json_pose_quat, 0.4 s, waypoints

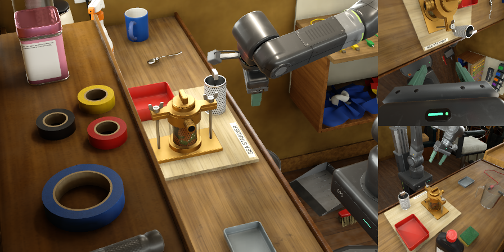R 438 -111 1152, -22 -44 -87, -22 -85 48, 73. Base. Camera 1020 999 1959, -28 -75 -59, -93 37 -3
{"arm": {"position": [0.438, -0.111, 1.152], "rotation": [0.239, 0.958, -0.136, -0.083], "gripper": 0.073}, "base": [0.000, 0.000, 0.000]}

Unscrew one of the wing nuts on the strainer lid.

{"arm": {"position": [0.456, -0.134, 1.142], "rotation": [0.155, 0.900, -0.404, -0.044], "gripper": 0.065}}
